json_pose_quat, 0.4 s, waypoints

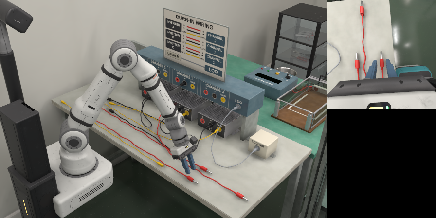R 387 -349 63, 0 -42 -91, -100 1 0, 25. Camera -623 -1156 1173, 61 59 -53, 69 -73 -1
{"arm": {"position": [0.387, -0.349, 0.063], "rotation": [0.151, 0.688, -0.693, 0.150], "gripper": 0.025}}

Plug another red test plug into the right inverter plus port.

{"arm": {"position": [0.389, -0.347, 0.014], "rotation": [0.153, 0.683, -0.698, 0.150]}}
